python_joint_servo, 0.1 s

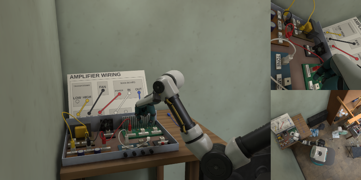R joints 54 -6 105 -14 -104 -11, 613 -231 102, 10 -18 -98, 100 2 9, 12, tips 15 28 124, 16 66 125, 7 43 74, -10 40 66, -21 39 60. Torso joints 188. Base. Camera 212 558 440, 48 -85 -22, -87 -49 -2
arm.servo_j([0.942, -0.111, 1.824, -0.253, -1.809, -0.191])
arm.gripper.move(0.012)
arm.move_thumb(0.015, 0.028, 0.124)
arm.move_index(0.016, 0.066, 0.125)
arm.move_middle(0.007, 0.043, 0.074)
arm.move_ring(-0.010, 0.040, 0.066)
arm.move_little(-0.021, 0.039, 0.060)
torso.move(0.188)
base.move(0.000, 0.000, 0.000)

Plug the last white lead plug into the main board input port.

arm.servo_j([0.910, -0.156, 1.807, -0.352, -1.758, -0.449])
